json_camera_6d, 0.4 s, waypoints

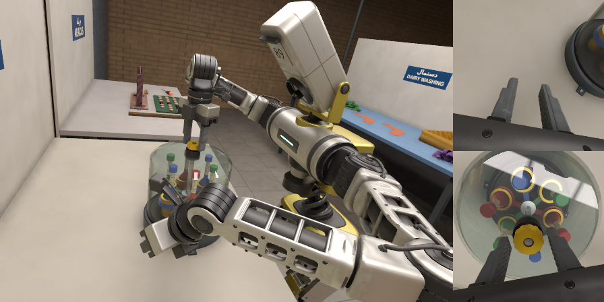R -91 -23 792, -16 91 38, 76 36 -55, 50. L -141 180 554, -58 45 68, 68 -18 71, 30. Base. Camera 571, 16 -91 -39
{"right": {"position": [-0.091, -0.023, 0.792], "rotation": [0.634, -0.201, 0.747, 0.757, 0.361, -0.545], "gripper": 0.050}, "left": {"position": [-0.141, 0.180, 0.554], "rotation": [-0.443, -0.873, 0.204, 0.682, -0.180, 0.709], "gripper": 0.030}, "base": [0.000, 0.000, 0.000]}

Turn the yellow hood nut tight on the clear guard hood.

{"right": {"position": [-0.091, -0.023, 0.792], "rotation": [0.645, -0.195, 0.739, 0.747, 0.364, -0.556], "gripper": 0.027}, "left": {"position": [-0.141, 0.180, 0.554], "rotation": [-0.442, -0.874, 0.204, 0.683, -0.181, 0.708], "gripper": 0.030}, "base": [0.000, 0.000, 0.000]}
